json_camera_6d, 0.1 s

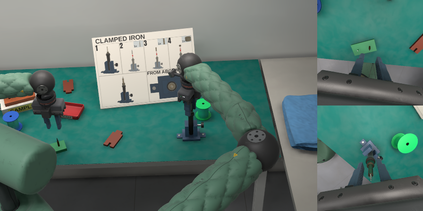R 120 15 1926, 6 75 66, 49 -60 64, 34. L -395 75 1930, 6 75 66, 99 4 -13, 30. Base. Camera 2228, -6 -75 -66
{"right": {"position": [0.120, 0.015, 1.926], "rotation": [-0.870, -0.284, 0.402, 0.489, -0.596, 0.637], "gripper": 0.034}, "left": {"position": [-0.395, 0.075, 1.930], "rotation": [0.128, -0.661, 0.740, 0.990, 0.041, -0.135], "gripper": 0.030}, "base": [0.000, 0.000, 0.000]}

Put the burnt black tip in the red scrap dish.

{"right": {"position": [0.120, 0.003, 1.916], "rotation": [-0.870, -0.284, 0.403, 0.489, -0.596, 0.637], "gripper": 0.034}, "left": {"position": [-0.394, 0.088, 1.940], "rotation": [0.128, -0.660, 0.740, 0.990, 0.040, -0.135], "gripper": 0.030}, "base": [0.000, 0.000, 0.000]}
